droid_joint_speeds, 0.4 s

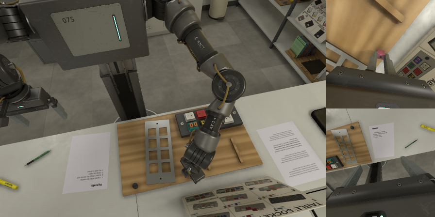R joints 123 33 -102 140 -72 22 -162, 367 -202 428, 0 0 -100, 0 -100 0, 110. L joints 71 24 -111 68 -57 -6 65, 547 258 43, 0 0 -100, 94 34 0, 20. Torso joints 849. Base. Camera 745 130 935, -54 7 -84, 20 98 -4

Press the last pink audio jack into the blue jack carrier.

[0.00, 0.00, 0.00, 0.00, 0.00, 0.00, 0.00, 0.00, 0.01, 0.01, 0.01, 0.02, -0.02, 0.00, 0.01, 0.92, 0.000, 0.000, 0.000, 0.000]
